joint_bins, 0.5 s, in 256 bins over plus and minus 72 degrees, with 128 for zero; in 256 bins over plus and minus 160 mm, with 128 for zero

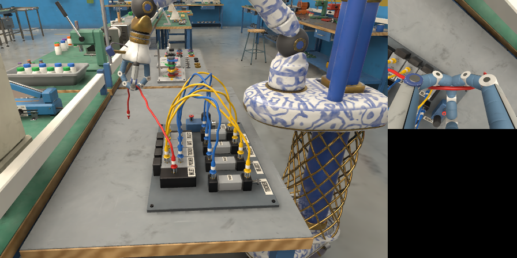R joints -10 38 11 79 -9 50 106, 632 174 1020, 23 7 -97, 12 -99 -4, 0, tips 0 -7 133, 4 3 134, -7 2 134. Torso joints 568. Base. Camera 479 1047 1309, -5 -89 -45, -100 5 -1

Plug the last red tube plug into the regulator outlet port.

128 128 128 128 128 128 128 1 128 128 128 128 128 128 128 128 128 128 128 128 128
